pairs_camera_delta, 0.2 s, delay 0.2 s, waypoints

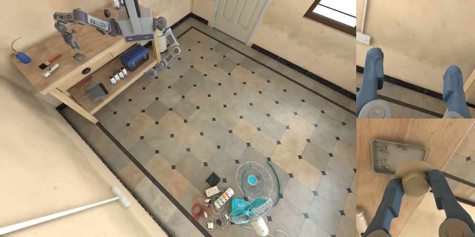R -946 -659 1273, 0 42 91, 100 4 -2, 30. L -293 -421 1355, -55 68 -48, -82 -55 16, 72. Base. Camera 1884, 0 -41 -91

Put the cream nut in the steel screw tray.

R: position x=+0 y=-1 z=+0 grip=-9 | L: position x=+0 y=+0 z=-1 rotation rx=+0.1 ry=-0.1 rz=+0.0 | base forward=-24 left=-20 turn_left=+0.0
